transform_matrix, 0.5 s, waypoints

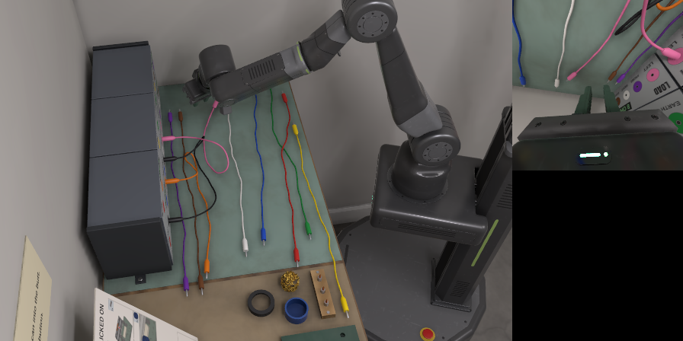R 669 9 88, 36 -33 -87, 67 74 0, 21. Base. Camera 263 1071 1130, 15 -63 -77, -97 -22 -1
matrix: -0.647 0.669 0.365 0.669 0.581 0.743 -0.332 0.009 -0.493 -0.003 -0.870 0.088; gripper: 0.021
base: 0.000 0.000 0.000

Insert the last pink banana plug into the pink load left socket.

matrix: -0.331 0.925 0.188 0.660 0.801 0.380 -0.462 -0.041 -0.498 -0.002 -0.867 0.055
